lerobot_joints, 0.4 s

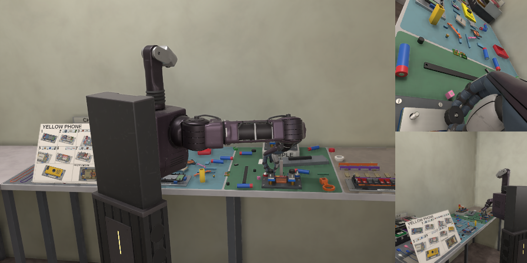R joints 89 47 -107 79 129 -55 -71, 524 -169 55, 0 0 -100, 8 100 0, 17, tips 11 24 104, 20 54 105, 5 52 104, -8 36 47, -18 35 43. Torso joints 614. Base. Camera -869 -995 669, 72 64 -26, 65 -76 -5
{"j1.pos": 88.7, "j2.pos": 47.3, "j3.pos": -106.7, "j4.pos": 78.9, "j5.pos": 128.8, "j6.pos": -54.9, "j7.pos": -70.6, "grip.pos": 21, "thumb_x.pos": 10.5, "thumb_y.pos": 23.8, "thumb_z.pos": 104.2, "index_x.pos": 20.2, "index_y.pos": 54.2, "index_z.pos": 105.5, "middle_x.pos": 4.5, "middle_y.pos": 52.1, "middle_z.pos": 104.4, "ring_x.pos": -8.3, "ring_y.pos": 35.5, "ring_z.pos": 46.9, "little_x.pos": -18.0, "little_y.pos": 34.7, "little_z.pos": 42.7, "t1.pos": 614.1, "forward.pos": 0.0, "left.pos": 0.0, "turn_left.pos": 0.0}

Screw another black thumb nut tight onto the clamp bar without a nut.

{"j1.pos": 93.7, "j2.pos": 51.2, "j3.pos": -114.0, "j4.pos": 88.9, "j5.pos": 121.5, "j6.pos": -39.6, "j7.pos": -48.6, "grip.pos": 2, "thumb_x.pos": 17.6, "thumb_y.pos": 41.0, "thumb_z.pos": 99.1, "index_x.pos": 18.2, "index_y.pos": 44.5, "index_z.pos": 102.4, "middle_x.pos": 4.6, "middle_y.pos": 47.1, "middle_z.pos": 102.4, "ring_x.pos": -8.5, "ring_y.pos": 35.3, "ring_z.pos": 47.1, "little_x.pos": -17.7, "little_y.pos": 34.7, "little_z.pos": 42.6, "t1.pos": 614.5, "forward.pos": 0.1, "left.pos": 0.0, "turn_left.pos": 0.0}
